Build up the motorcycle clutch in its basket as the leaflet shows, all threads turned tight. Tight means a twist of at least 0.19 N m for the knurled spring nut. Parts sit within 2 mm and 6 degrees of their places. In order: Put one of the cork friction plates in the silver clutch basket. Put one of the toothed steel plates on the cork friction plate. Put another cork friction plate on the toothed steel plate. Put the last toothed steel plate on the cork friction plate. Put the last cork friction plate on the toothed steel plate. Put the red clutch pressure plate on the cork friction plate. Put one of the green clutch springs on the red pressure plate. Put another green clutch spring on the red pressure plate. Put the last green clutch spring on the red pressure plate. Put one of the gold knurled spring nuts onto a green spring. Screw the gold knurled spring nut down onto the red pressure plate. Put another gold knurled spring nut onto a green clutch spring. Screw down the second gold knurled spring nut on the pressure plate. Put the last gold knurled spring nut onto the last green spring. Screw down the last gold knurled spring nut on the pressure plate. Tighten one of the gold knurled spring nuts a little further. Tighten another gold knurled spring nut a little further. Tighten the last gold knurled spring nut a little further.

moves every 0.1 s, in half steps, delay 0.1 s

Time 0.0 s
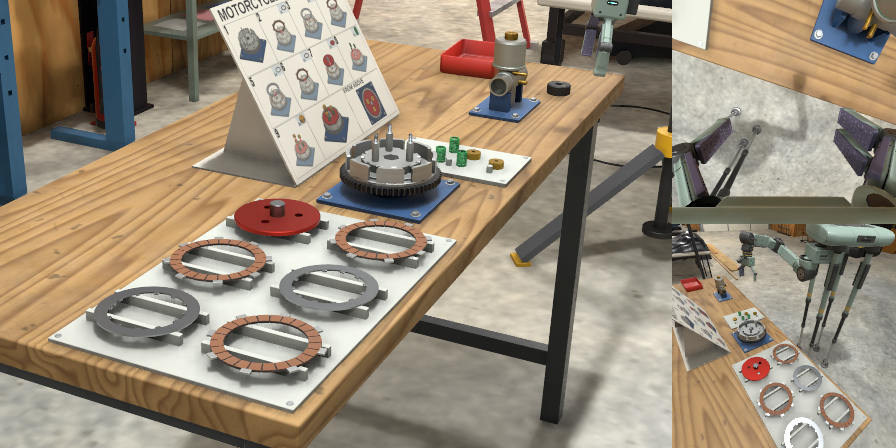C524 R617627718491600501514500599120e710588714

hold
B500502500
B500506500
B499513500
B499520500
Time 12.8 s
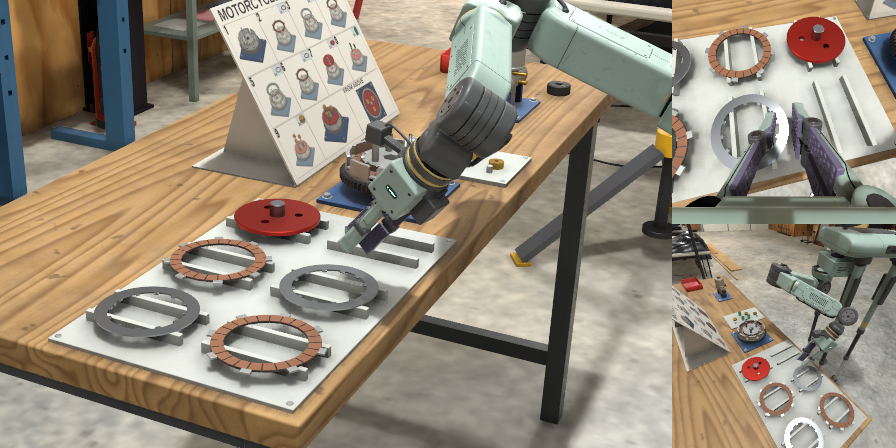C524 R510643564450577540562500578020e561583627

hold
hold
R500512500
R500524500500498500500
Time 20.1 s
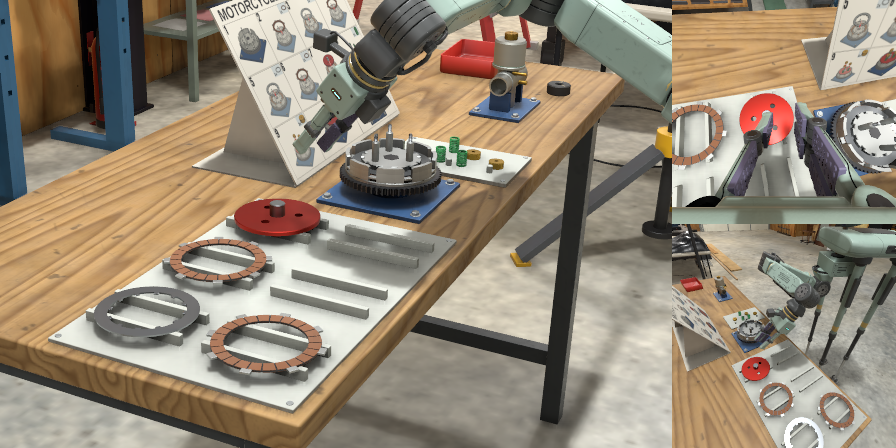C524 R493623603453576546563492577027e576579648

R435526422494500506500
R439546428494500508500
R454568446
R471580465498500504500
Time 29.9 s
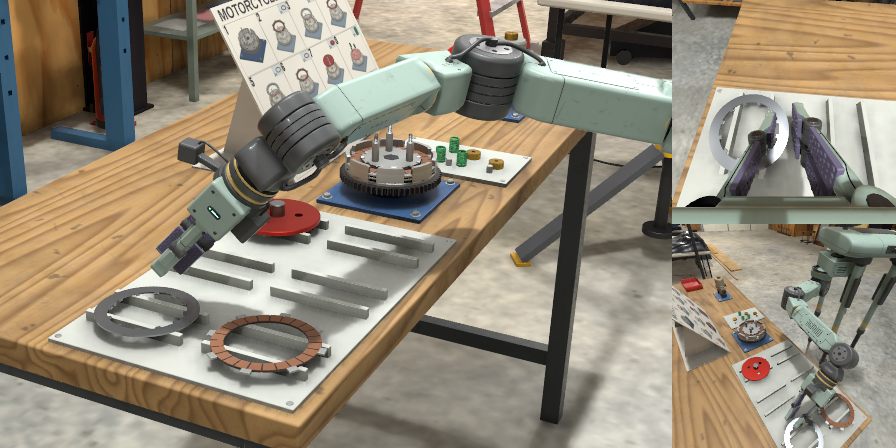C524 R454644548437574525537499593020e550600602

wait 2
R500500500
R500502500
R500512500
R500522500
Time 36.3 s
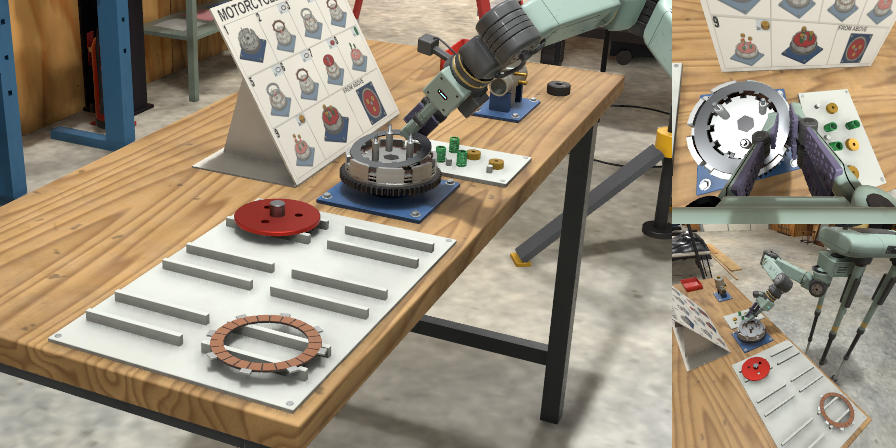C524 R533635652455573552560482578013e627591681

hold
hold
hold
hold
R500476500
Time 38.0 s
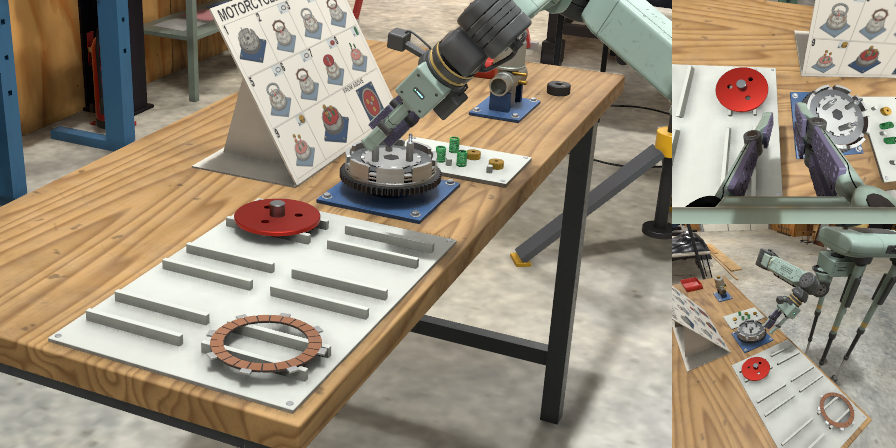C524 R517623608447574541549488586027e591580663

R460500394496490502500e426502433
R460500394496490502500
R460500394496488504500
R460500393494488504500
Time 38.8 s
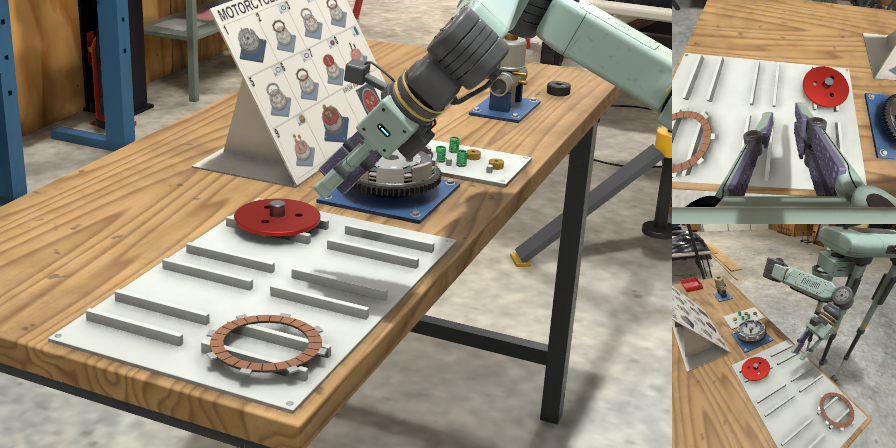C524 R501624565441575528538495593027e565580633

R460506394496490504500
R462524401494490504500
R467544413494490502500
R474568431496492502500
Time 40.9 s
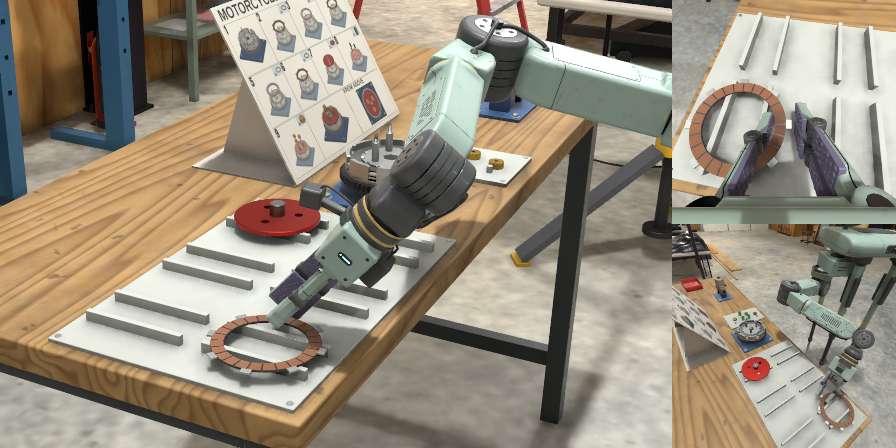C524 R489650532437575518528500596027e552596608

hold
R500500500500500500473
hold
hold
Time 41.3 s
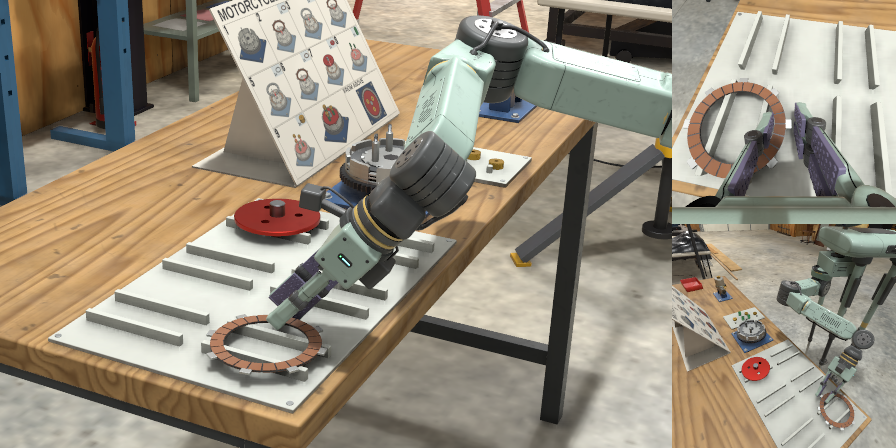C524 R489650532437575518528500596024e552596608

hold
hold
hold
hold
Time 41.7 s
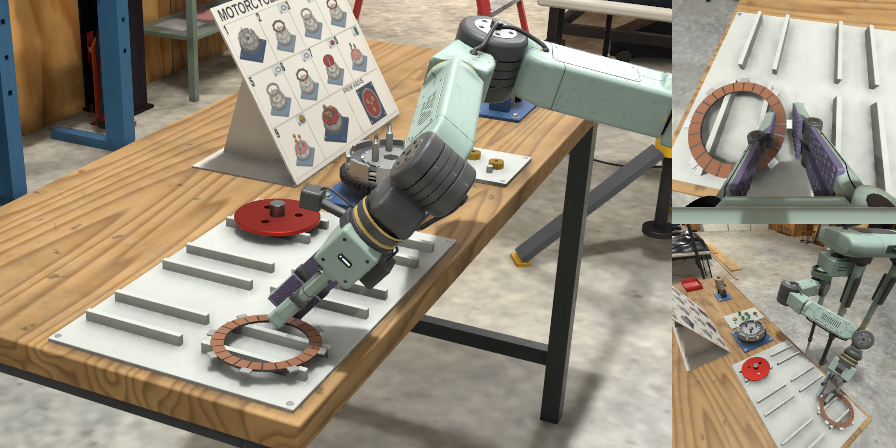C524 R489650532437575518528500596021e552596608

hold
R500474500
R500446500
R502418504
R506406512
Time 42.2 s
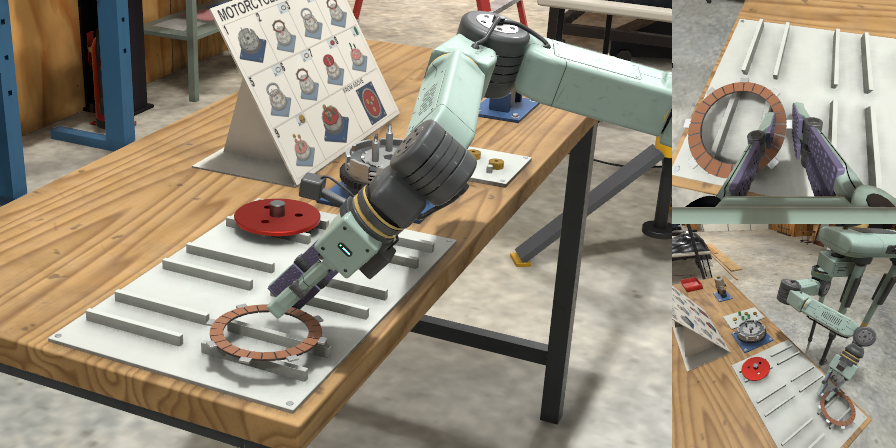C524 R489645532437575518528500596021e553593608

R513406536500502500500
R522418561
R529450585500504500500
R532476599500504500500
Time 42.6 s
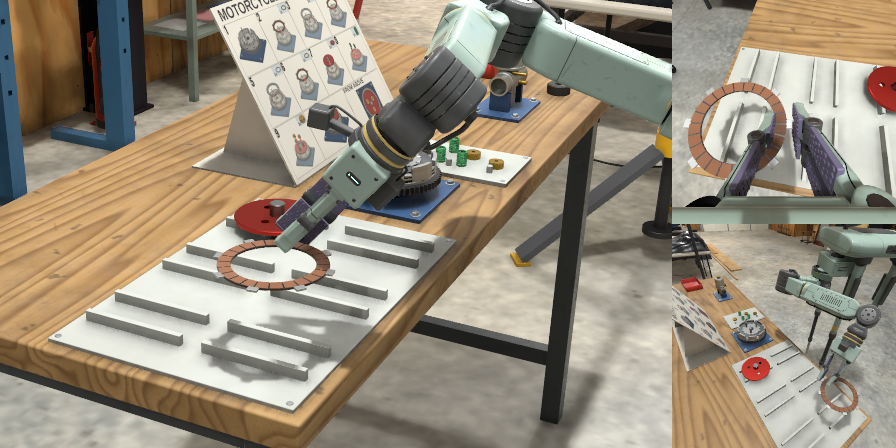C524 R491627539437575518528500596021e557584614

R536494607500506500500
R536500609502506500500
R536504607502506498500e547506592
R536504609500506498500
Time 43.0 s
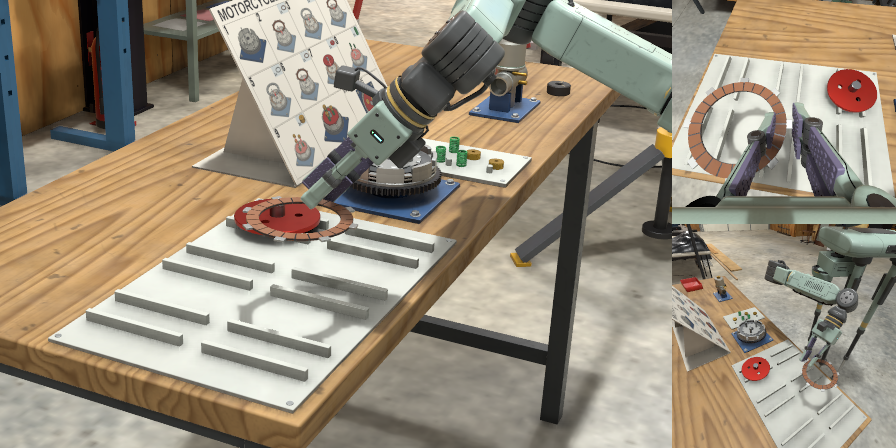C524 R499624560437575520531500595021e565581634

R538504611
R538502609500504500500
R538502607500506500500
R536504609
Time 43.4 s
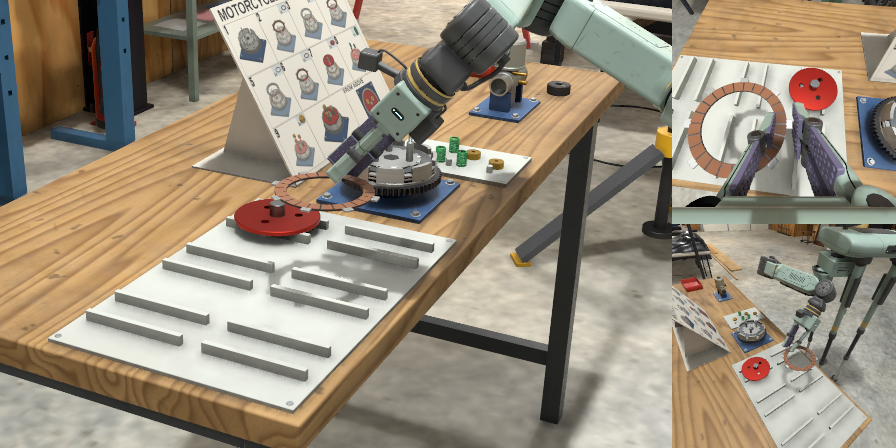C524 R506624582438575522534501594021e578583653

R536504609500506498500
R536502607
R536500605502506500500
R536502609502506500500
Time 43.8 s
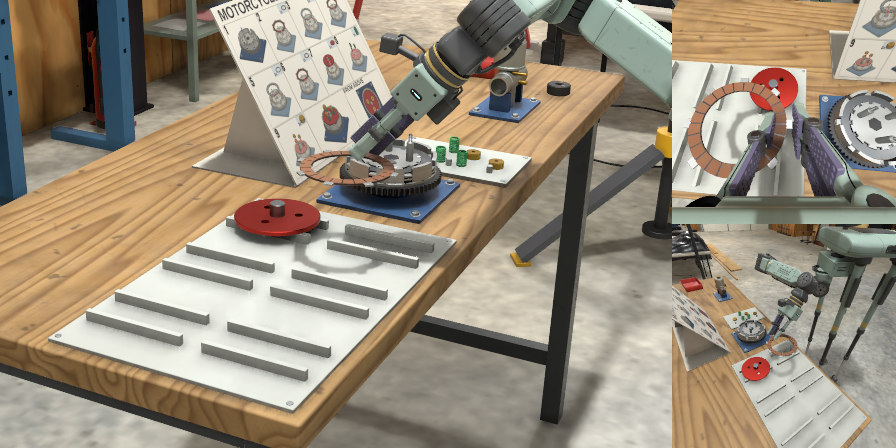C524 R514624605439575524537501593021e595587669

R536502607500506500500
R536502605e599538544
R536500605500504500500e597540535
R536502607500506498500
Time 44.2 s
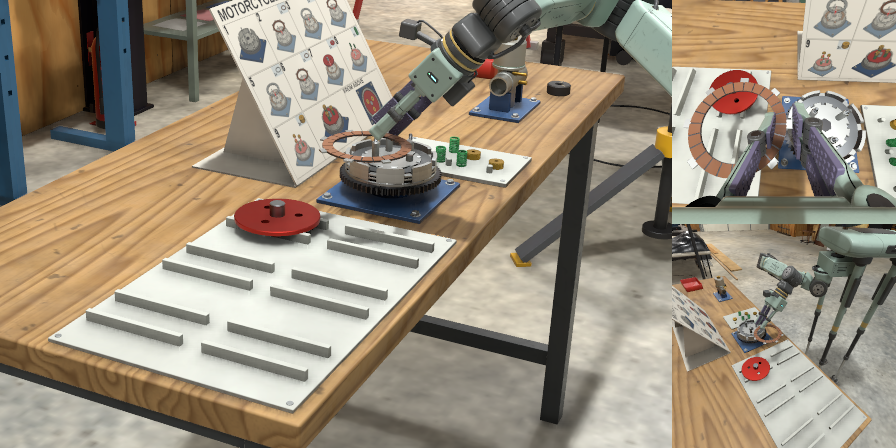C524 R521625627439575526540500592021e616593679

R536502603
R535500597500504500500
R527500577500504500500
R518502557
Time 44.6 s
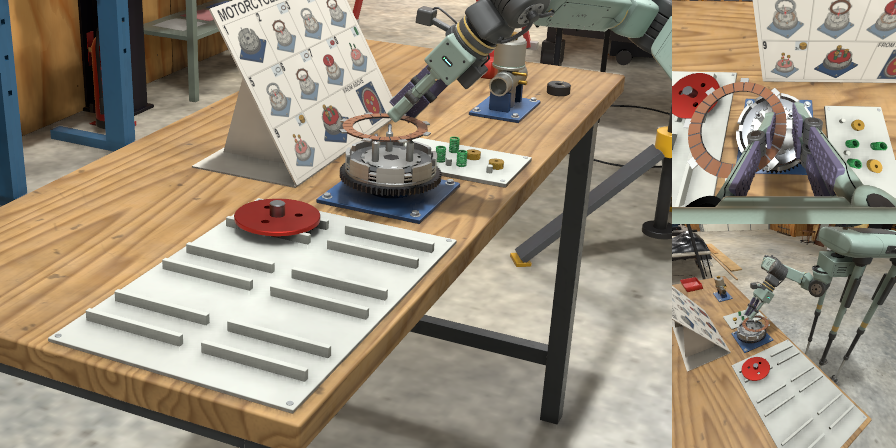C524 R529625648441576528543500590021e635600684

R511502532502502500500
hold
hold
hold
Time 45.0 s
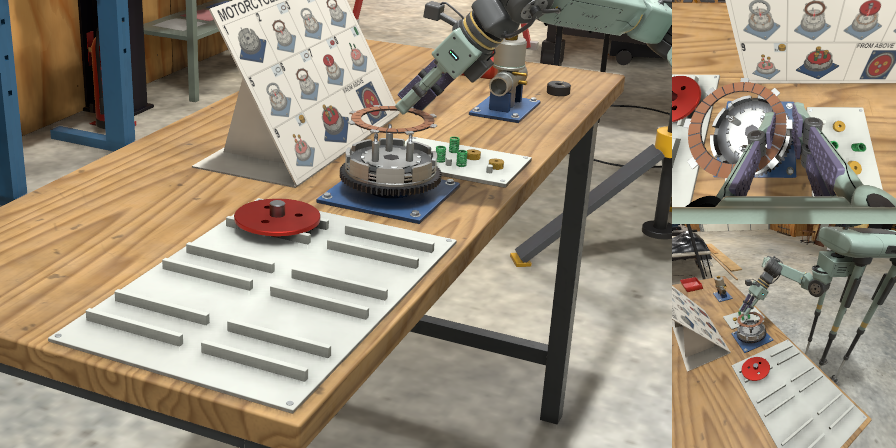C524 R532625656441575529544500590021e642603685

R500522500
R500542502
R500552502
R502546500
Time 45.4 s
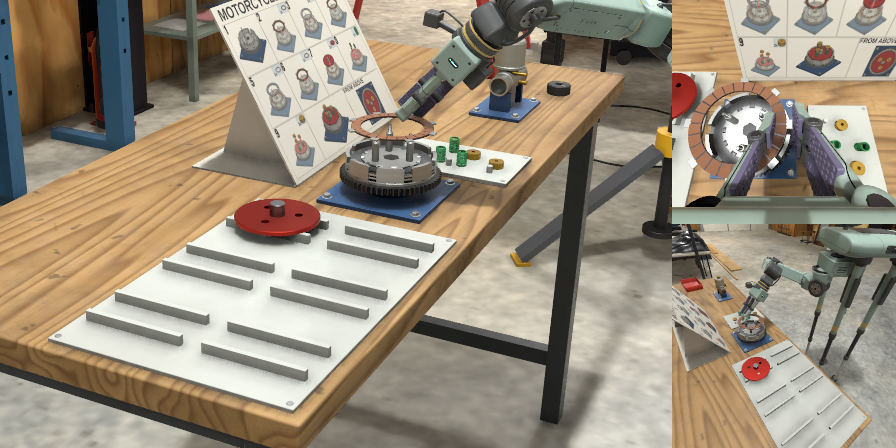C524 R531629656441575529544500590021e642605685

R502534500500500498500
R500524498
R498518498
R498516498500500500510
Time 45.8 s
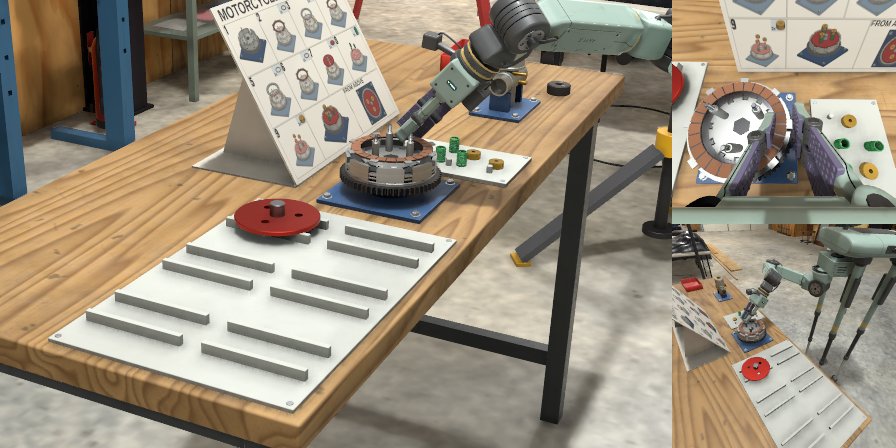C524 R532637656442576529544499590021e643608685

R500510500500500500505
hold
hold
hold
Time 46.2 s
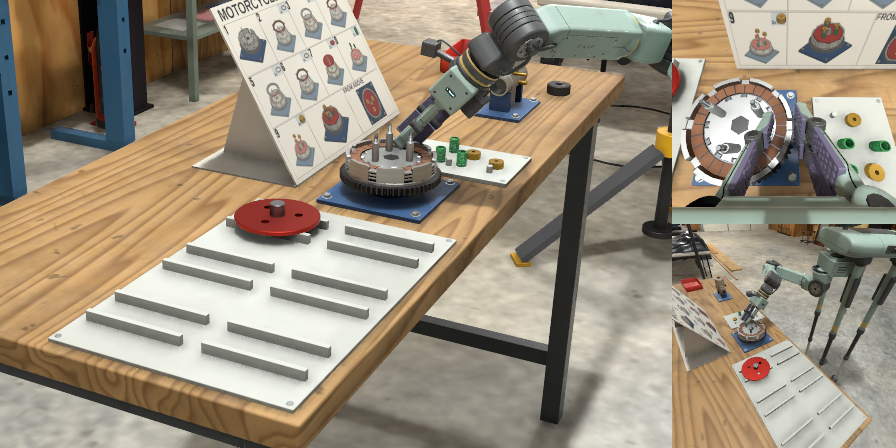C524 R531639656442576529544499590026e643609685

hold
R500476500
R498450498500498500510
R486430488500492500500
R471426473500486500500
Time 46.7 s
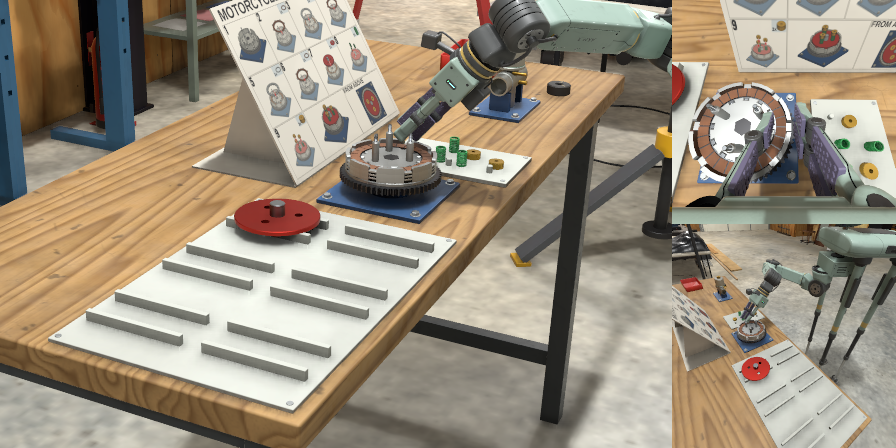C524 R531634656441576529544499590026e642607685

R448448450500476500500
R430476431500466500500
R421494421500462500500
R421500421500464500500
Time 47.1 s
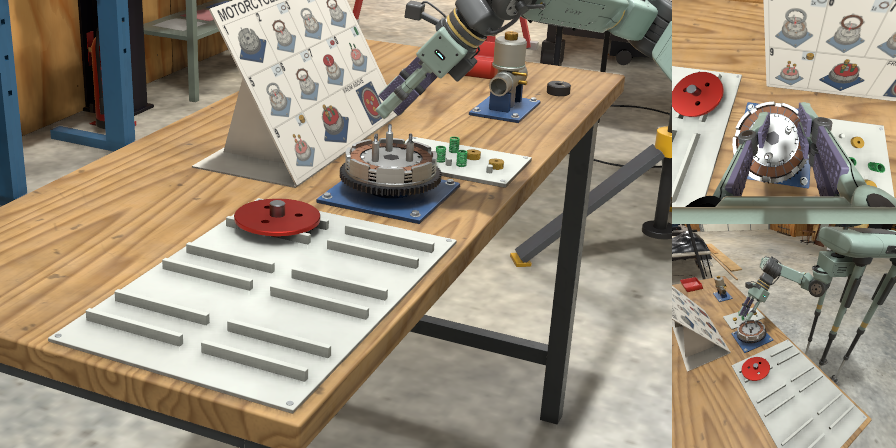C524 R522624646438576519528499596036e632602684

R423500421500462500500
R423500421498462500500
R421502419498462500500
R421504419498462502500
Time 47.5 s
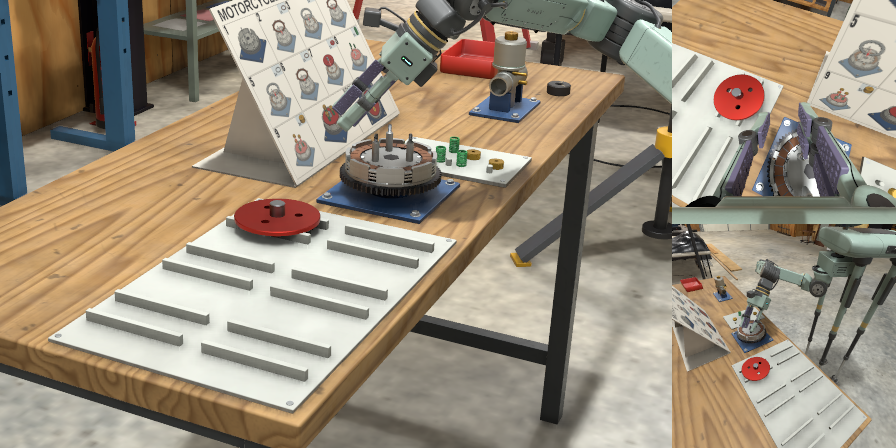C524 R506623631436577502502499600036e615602681

R423512421500462502500
R427526425500462502500
R440548438500468500500
R456564454500476500500
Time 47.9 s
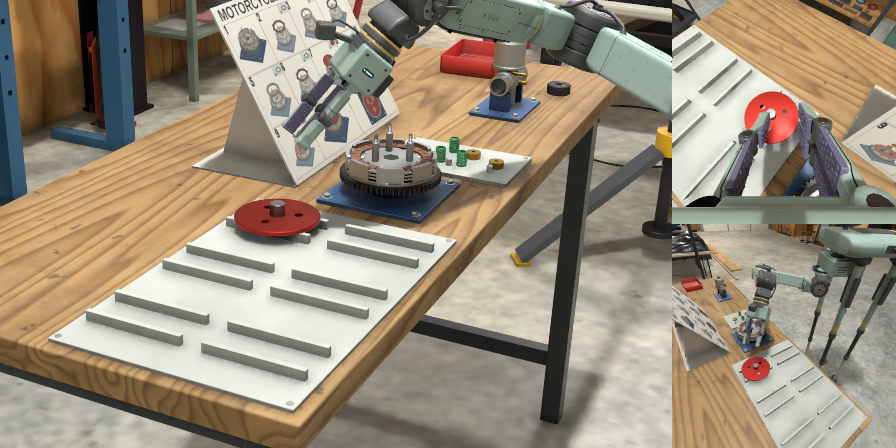C524 R490626614438577485476500597036e598605675

R475566475500484502500
R488554490498492502500
R496532498e498530504
R500512500500498500500
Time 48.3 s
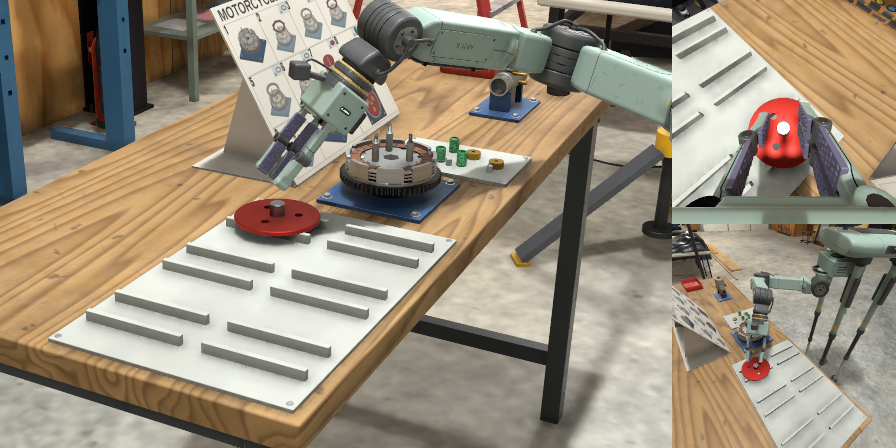C524 R483638608440576476463500593036e592612672

hold
hold
hold
hold
R500514500
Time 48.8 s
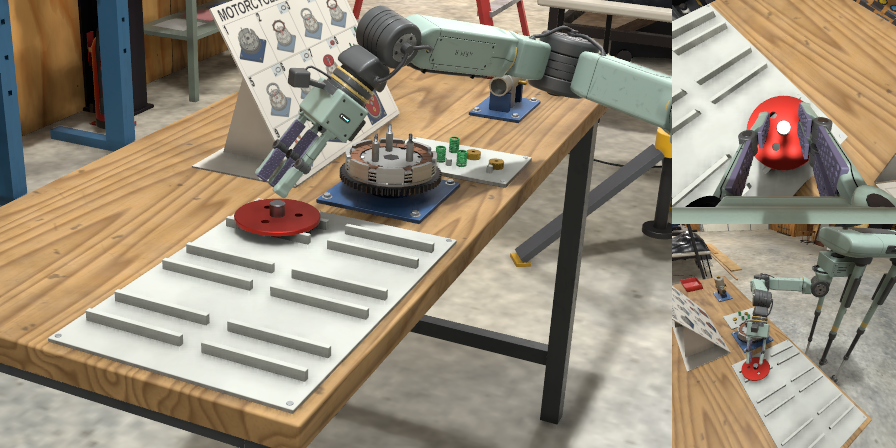C524 R483639608440576476463500593036e592614672

R502528500
R502532500
R500526498
R500516500
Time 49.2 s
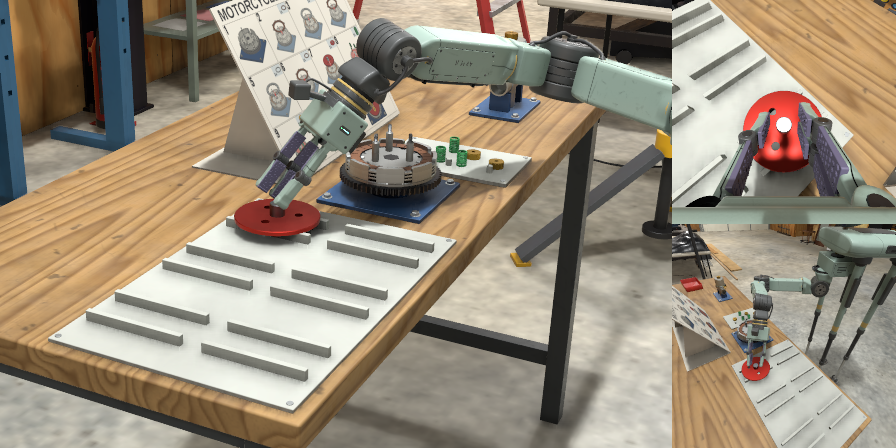C524 R484644607440576476463500593036e593617673

hold
hold
R500500500500500500464
hold
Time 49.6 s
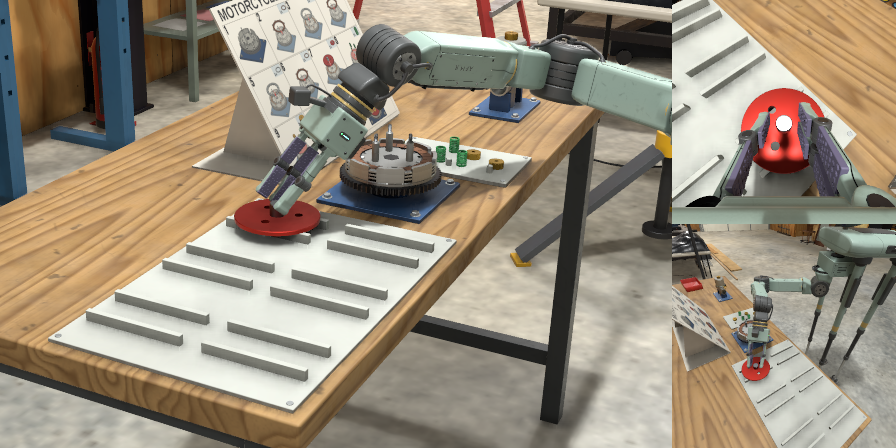C524 R484646607440576476463500593036e593618673

hold
hold
hold
hold
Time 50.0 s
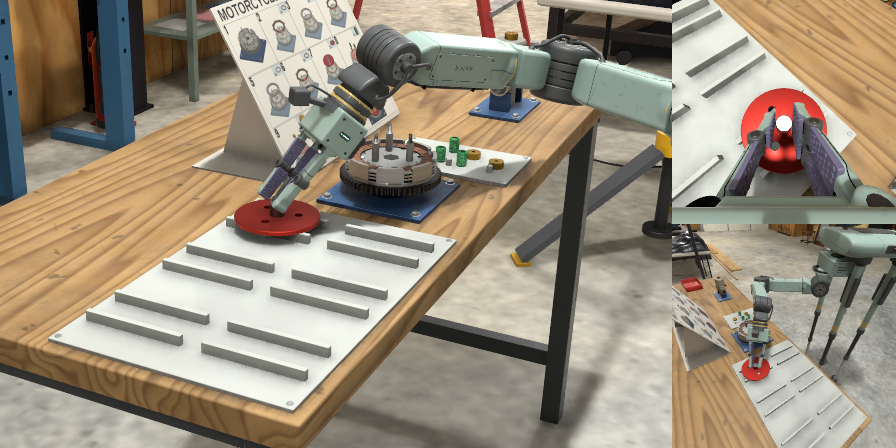C524 R484646607440576476463500593022e593618673

hold
hold
R500478500
R502454500
